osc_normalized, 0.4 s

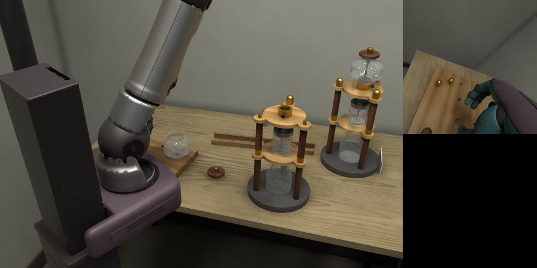R 291 282 180, 1 0 -100, -5 100 0, 38, tips 15 20 124, 24 73 125, 6 73 125, -10 40 66, -21 38 59. Base. Camera -327 -701 848, 56 64 -52, 74 -68 -3

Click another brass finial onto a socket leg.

[-0.327, 0.387, -0.283, 0.005, 0.009, 0.125, 0.21, 0.000, 0.000, 0.000, 0.000, 0.000, 0.000, 0.000, 0.000, 0.000, 0.000, 0.000, 0.000, 0.000, 0.000, 0.000, 0.000, 0.000, 0.000]
